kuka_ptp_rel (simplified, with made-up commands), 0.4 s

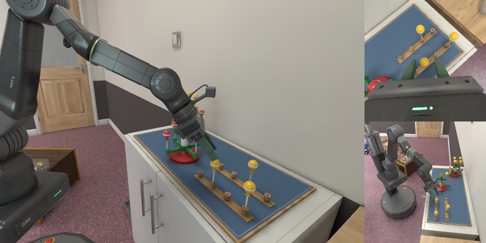R joints -9 36 80 -8 29 13, 715 19 137, 59 2 -81, 3 -100 0, 44. Torso joints 351. Base. Camera 679 -455 378, -10 94 -32, 99 11 2

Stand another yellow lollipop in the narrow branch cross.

PTP_REL {A1 -0.37, A2 1.73, A3 0.45, A4 -1.44, A5 -1.94, A6 1.58}
